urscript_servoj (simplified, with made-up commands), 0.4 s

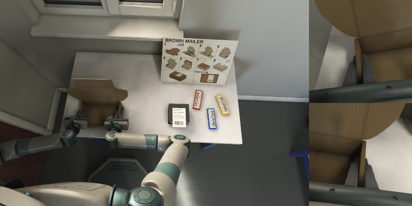R joints 34 24 -90 112 -20 -88 89, 531 -47 822, 81 0 -58, 2 -100 3, 10. L joints 24 41 -77 119 -23 -76 84, 527 183 823, 81 3 -58, 0 -100 -4, 10. Torso joints 829. Base. Camera 177 -262 1969, 33 1 -94, 4 -100 0
right: servoj([0.5959, 0.4151, -1.5689, 1.9493, -0.3513, -1.5347, 1.5451])
right: rq_move(234)
left: servoj([0.4189, 0.7074, -1.3467, 2.0752, -0.3944, -1.3344, 1.4659])
left: rq_move(235)
set_torso([0.829])
set_base([0.000, 0.000, 0.0000])

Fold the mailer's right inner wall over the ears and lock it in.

right: servoj([0.5902, 0.4104, -1.5733, 1.9564, -0.4140, -1.5622, 1.5558])
right: rq_move(155)
left: servoj([0.4084, 0.7137, -1.3451, 2.0926, -0.4609, -1.3323, 1.4814])
left: rq_move(175)
set_torso([0.827])
set_base([0.000, 0.000, 0.0003])
